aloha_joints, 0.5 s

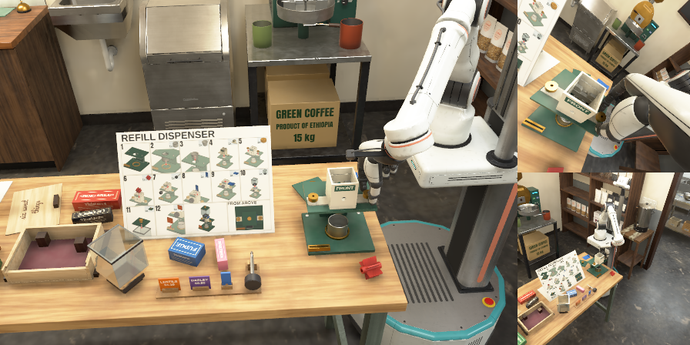R joints -57 26 92 -57 114 113, 399 345 153, 1 1 -100, 0 -100 -1, 16, tips 16 40 177, 27 92 179, 9 63 107, -13 58 96, -30 56 85. Torso joints 531. Base. Camera 705 1273 940, -2 -80 -61, -100 5 -3
[-0.987, 0.448, 1.611, -1.002, 1.994, 1.976, 0.12, 0.016, 0.040, 0.177, 0.027, 0.092, 0.179, 0.009, 0.063, 0.107, -0.013, 0.058, 0.096, -0.030, 0.056, 0.085, 0.531, 0.000, 0.000, 0.000]

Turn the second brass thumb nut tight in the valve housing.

[-0.987, 0.448, 1.611, -1.002, 1.994, 1.977, 0.00, 0.008, 0.057, 0.177, 0.035, 0.074, 0.177, 0.009, 0.063, 0.106, -0.013, 0.058, 0.095, -0.029, 0.056, 0.085, 0.531, 0.000, 0.000, 0.000]
